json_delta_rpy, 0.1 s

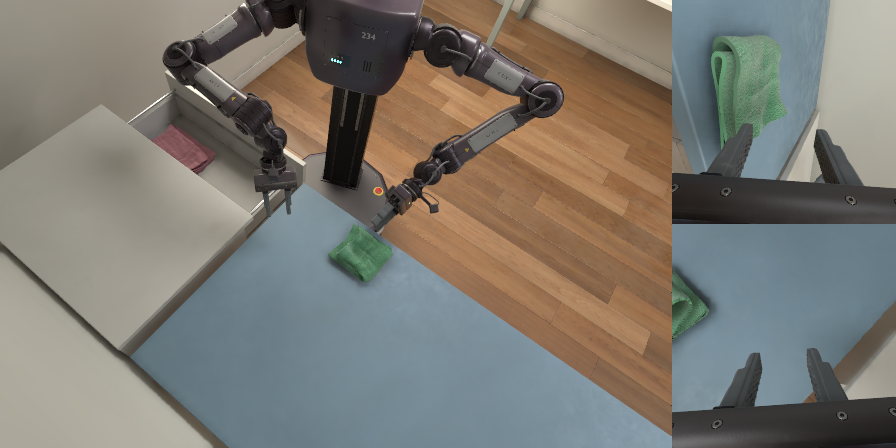R 523 -84 899, 47 24 -85, 45 -89 0, 44. L 458 191 866, 79 -48 -38, 32 -20 93, 60. Base. Camera 1100 140 1940, -49 -5 -87, -26 96 9

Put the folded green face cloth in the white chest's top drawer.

{"right": {"position": {"x": 3.4, "y": 17.4, "z": -1.8}, "rotation": {"roll": -0.2, "pitch": 0.2, "yaw": -0.2}}, "left": {"position": {"x": -7.6, "y": 4.8, "z": -4.0}, "rotation": {"roll": -1.1, "pitch": -1.9, "yaw": 1.4}}}
